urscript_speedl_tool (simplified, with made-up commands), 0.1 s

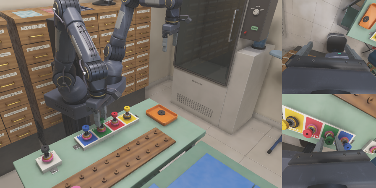R -159 549 721, 0 100 0, -37 0 -93, 37. L 161 364 1142, 0 100 0, -54 0 -84, 110. Base. Camera 624, 1 50 86, 100 -1 0

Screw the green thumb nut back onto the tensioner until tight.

right: speedl(in_tool([-0.007, 0.000, -0.002, 0.00, -0.01, -2.01]), a=5)
right: rq_move(168)
left: speedl(in_tool([-0.001, 0.004, -0.001, 0.00, 0.00, 0.00]), a=5)
left: rq_move(0)
set_base([0.000, 0.000, 0.00])
